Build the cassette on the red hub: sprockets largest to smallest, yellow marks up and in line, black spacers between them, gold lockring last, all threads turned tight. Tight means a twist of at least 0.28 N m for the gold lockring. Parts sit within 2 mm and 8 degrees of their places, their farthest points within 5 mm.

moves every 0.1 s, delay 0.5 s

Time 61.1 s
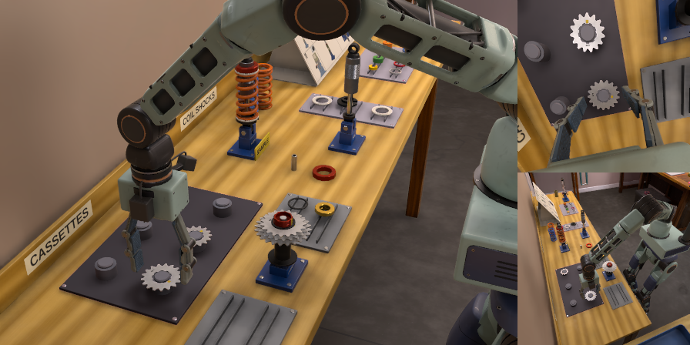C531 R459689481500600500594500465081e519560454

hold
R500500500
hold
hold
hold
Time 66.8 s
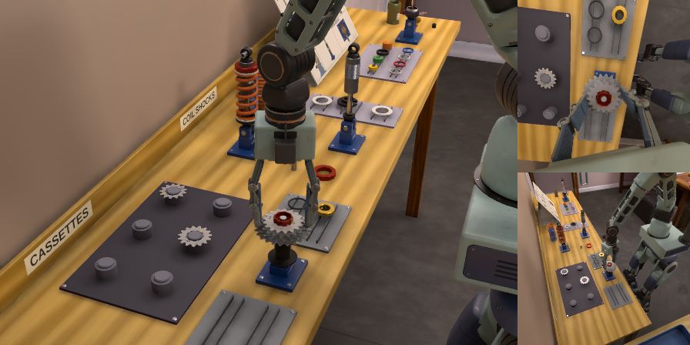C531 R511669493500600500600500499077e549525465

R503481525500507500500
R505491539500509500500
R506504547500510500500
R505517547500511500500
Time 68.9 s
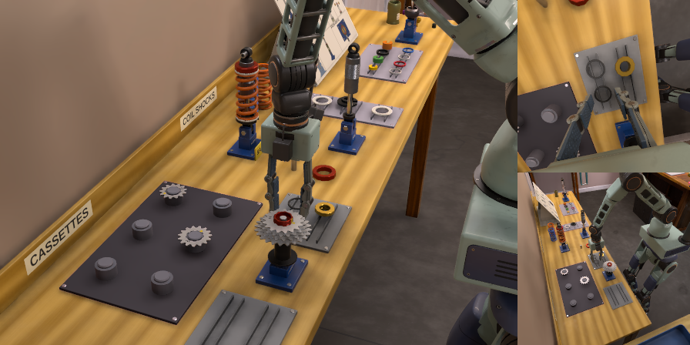C531 R514689529500600500592500462049e534542491

hold
hold
R500500500500501500487
hold
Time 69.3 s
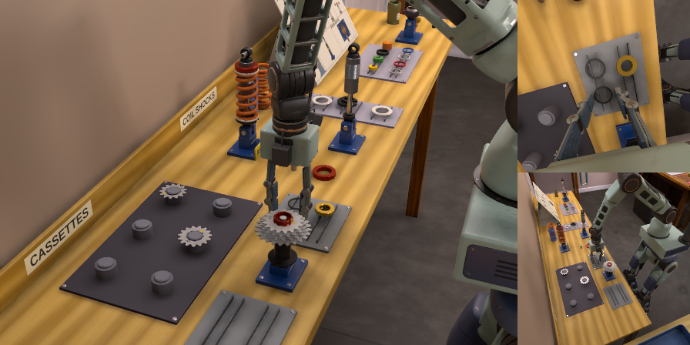C531 R514692528500600500592500462049e532544492

R500500500500500500500
hold
hold
hold
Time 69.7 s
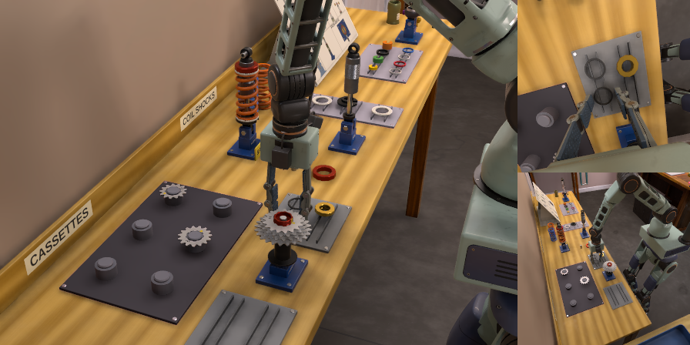C531 R514693528500600500592500462049e532545493

hold
hold
R500495500
R500487499500499500500
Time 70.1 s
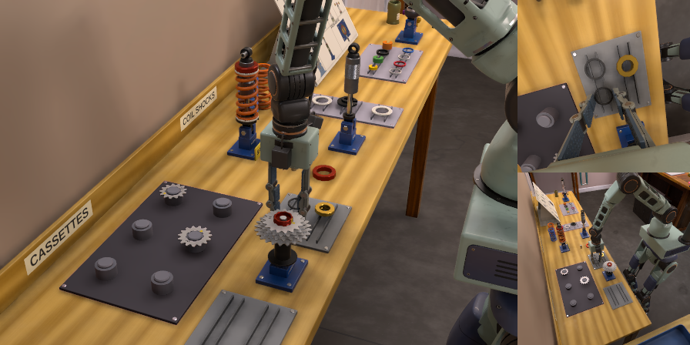C531 R514693528500600500592500461040e532545493

R500476497500495500500
R500466494500491500500
R499458486500487499500
R498454478500484499500
R496455470500482499500
R496461464499481499500
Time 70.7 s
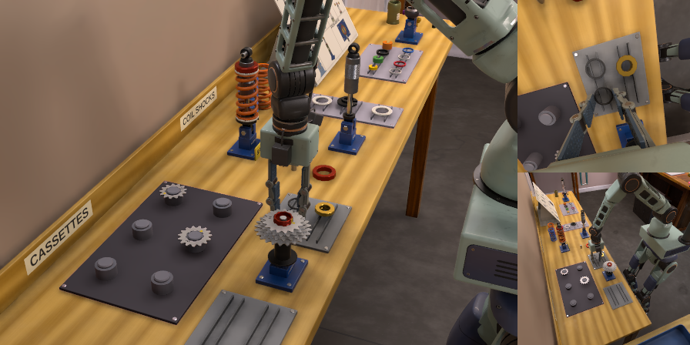C531 R514691528500600500592500462040e533543491

R496473457499482499500
R495484452500482500500
R495494455500485500500
R495501462499488500500
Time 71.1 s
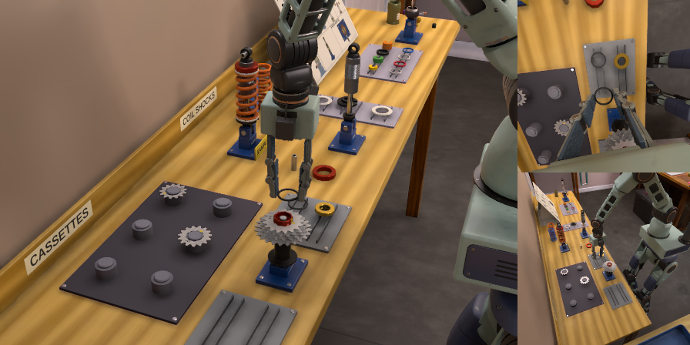C531 R513673522500600500598500480040e543531481

R496507476499493500500
R498511488
R499508495
hold
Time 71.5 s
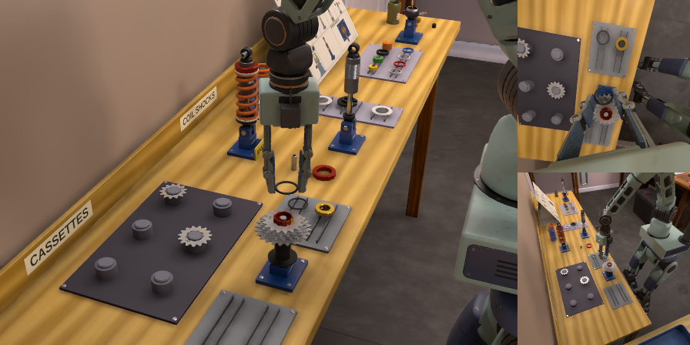C531 R512661507500600500600500504040e555521470

R501500500
hold
hold
hold
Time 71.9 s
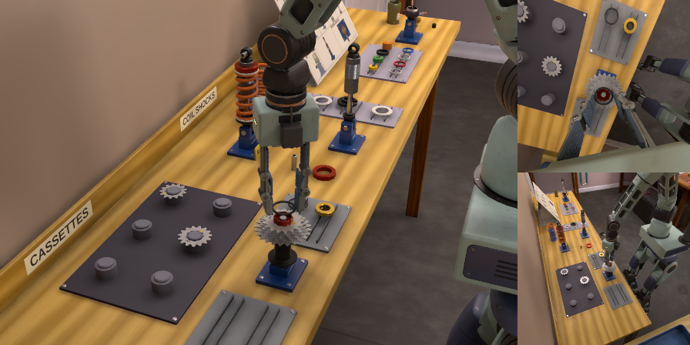C531 R511662493500600500598500520040e555521466

hold
R500501499502500500500
R500502498506500501500
R500503496509500501500
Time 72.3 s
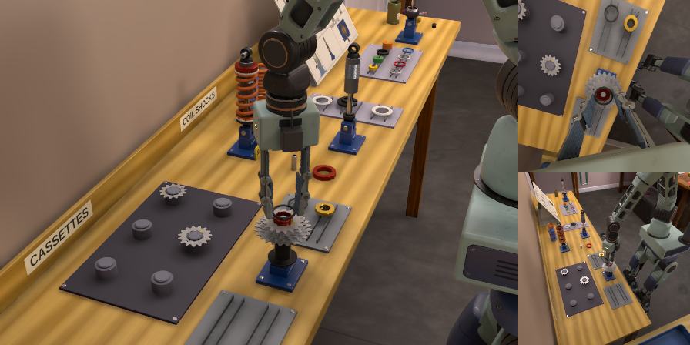C531 R511663492500600500598500519040e555521466

R501503496508500501500
R500503498
R500502501
R500502502
R499501502499500500500
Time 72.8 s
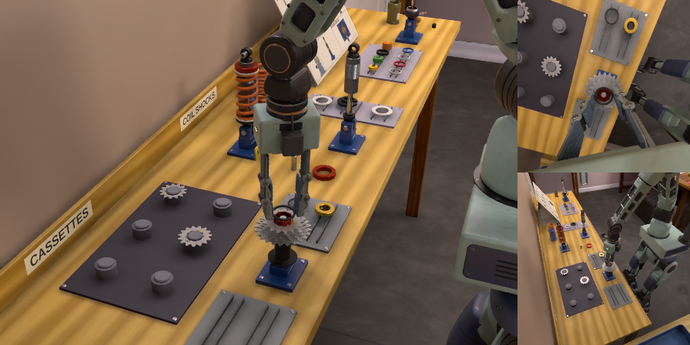C531 R511664492499600504598500519040e555521464

R499501502498500500500
R500502502496500499500
R500503502494500499500
R500504501494500499500
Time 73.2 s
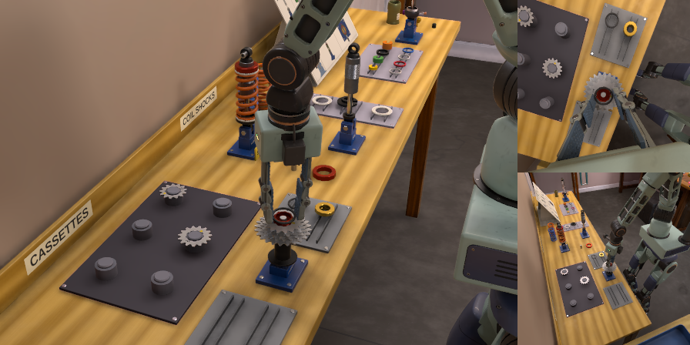C531 R511665491498599511598500519040e554522459

R500505501495500499500
R500504500
hold
hold
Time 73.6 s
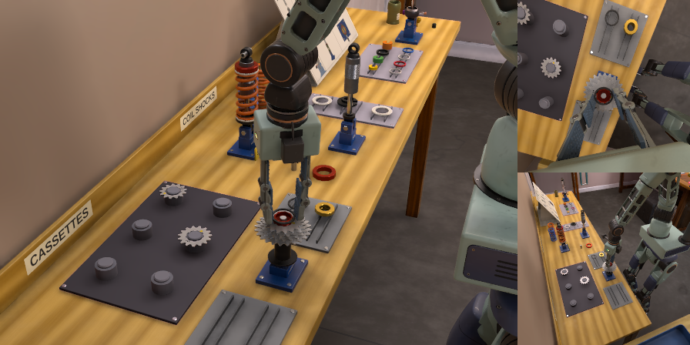C531 R511666492499600506598500519040e553522462

R500501500500500500510
R500501500500500500508
hold
hold
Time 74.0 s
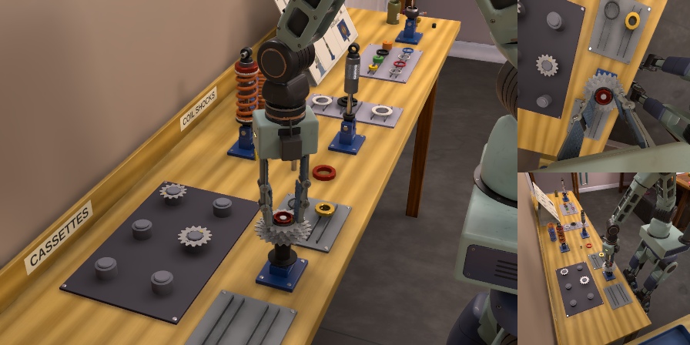C531 R511667492500600500598500519040e551523467

hold
hold
hold
hold
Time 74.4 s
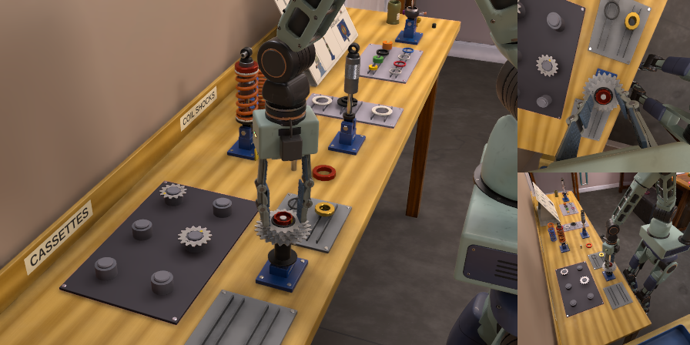C531 R511667492500600500598500519050e551523467

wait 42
R500500500500500500525
R500494500
R496488502500499500500
R485484507500495500500
R472486513500491500500
R461495518500488500500e480513504
R455505521500486500500
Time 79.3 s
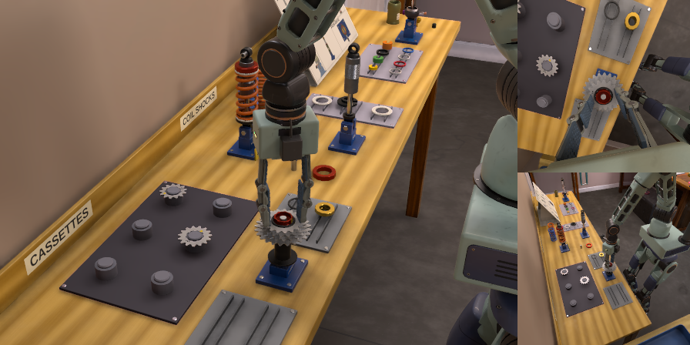C531 R511667492500600500598500519049e551523467

R455514521500485500500
R456520521500485500500
R459527519500485500500
R463531517501485501500
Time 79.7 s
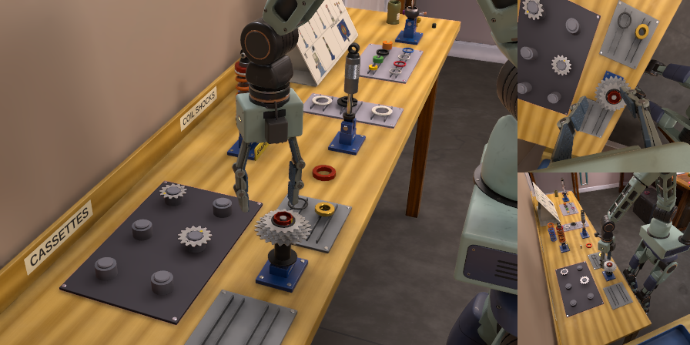C531 R502661496500600500596500529073e552523467

R471533513501487501500
R479532510500489501500
R488526505500493502500
R496518502
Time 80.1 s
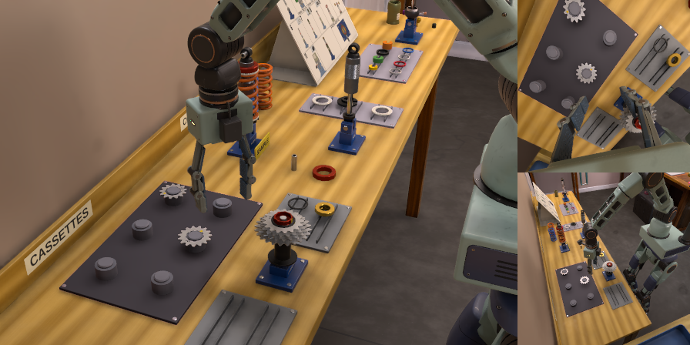C531 R482668505501600500587499549073e538534472

R499510499
hold
R500501501500500500500
hold
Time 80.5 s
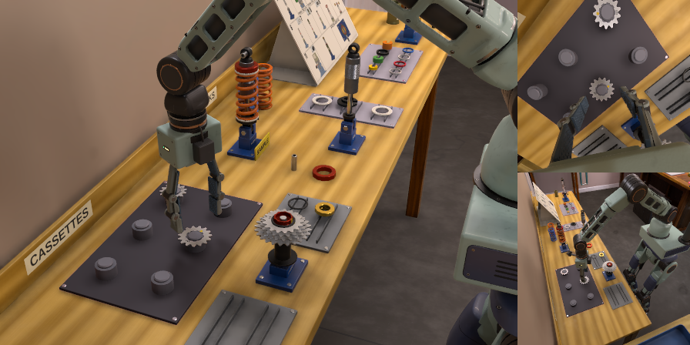C531 R471682510501600500576499565073e525549479

R500500500
hold
hold
hold
